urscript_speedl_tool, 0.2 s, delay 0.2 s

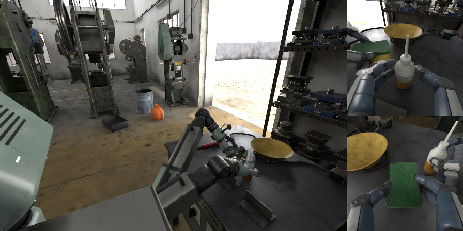R 296 478 686, 63 66 -40, -54 0 -84, 47, tips 0 -34 145, 12 29 146, -12 31 147. L 312 476 568, 70 45 54, 61 0 -79, 38, tips 0 28 146, 12 -27 147, -12 -28 147. Camera 540, -1 37 93, 100 3 0

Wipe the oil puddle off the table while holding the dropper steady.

speedl(in_tool([0.000, 0.000, 0.000, 0.00, 0.00, 0.00]), a=5) # right
rq_move(190) # right
set_thumb([0.000, 0.000, 0.000]) # right
set_index([0.000, 0.000, 0.000]) # right
set_middle([0.000, 0.000, 0.000]) # right
speedl(in_tool([0.000, 0.000, 0.000, 0.00, 0.00, 0.00]), a=5) # left
rq_move(212) # left
set_thumb([0.000, -0.008, -0.001]) # left
set_index([0.000, 0.008, -0.002]) # left
set_middle([0.000, 0.006, -0.001]) # left
